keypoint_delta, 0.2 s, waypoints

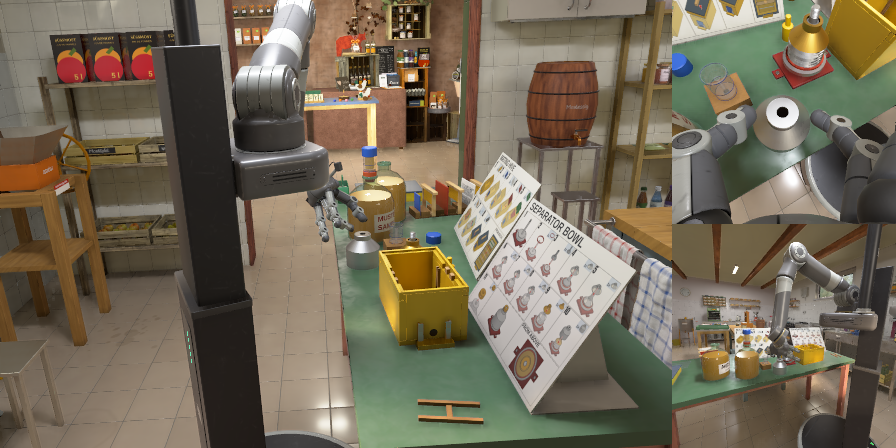R 33 497 1488, 68 64 -35, -46 0 -89, 63, tips 0 -45 176, 30 124 157, 0 42 178, -30 125 157. Base. Camera 629, -1 32 95, 100 4 0

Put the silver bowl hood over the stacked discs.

R508520495503499504499500496t500500500i500500500r500500500 B500500500
